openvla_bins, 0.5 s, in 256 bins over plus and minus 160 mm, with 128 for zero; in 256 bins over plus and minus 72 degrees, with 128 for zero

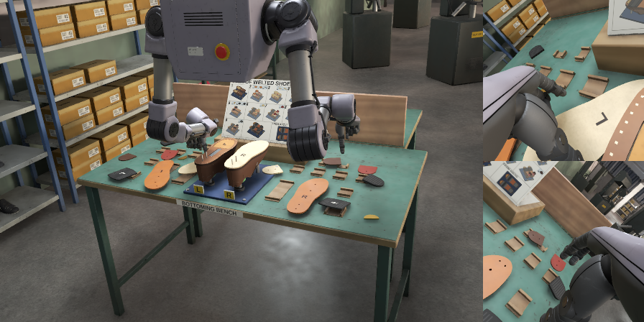R 364 -66 1630, 14 84 52, 26 -54 80, 83, tips 15 -2 125, 25 96 126, 5 96 125, -11 40 66, -27 38 59. L -175 -40 2052, 21 88 43, 44 31 -84, 69, tips 15 12 123, 25 -100 126, 5 -43 76, -11 -40 66, -27 -38 59. Base. Camera 837, -7 -91 -40

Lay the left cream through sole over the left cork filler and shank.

128 128 128 128 128 128 221 128 128 128 128 128 128 128 128 128 128 128 128 128 128 128 113 134 120 129 124 126 184 128 128 128 128 128 128 128 128 126 128 128 128 128 128 128 128 128 128
